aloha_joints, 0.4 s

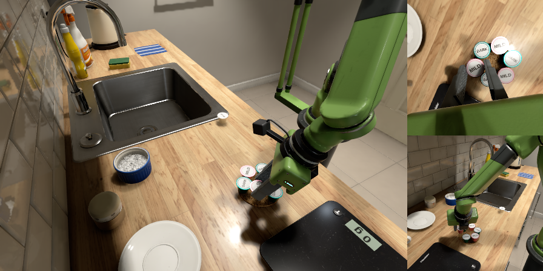R joints -34 24 117 -52 49 -82, 359 122 54, 29 -31 -91, -73 -68 0, 36. Camera 591 347 457, -33 -69 -64, -89 45 -2
[-0.591, 0.420, 2.041, -0.900, 0.848, -1.429, 0.34]

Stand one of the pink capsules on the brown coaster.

[-0.592, 0.473, 2.067, -0.941, 0.776, -1.328, 0.30]
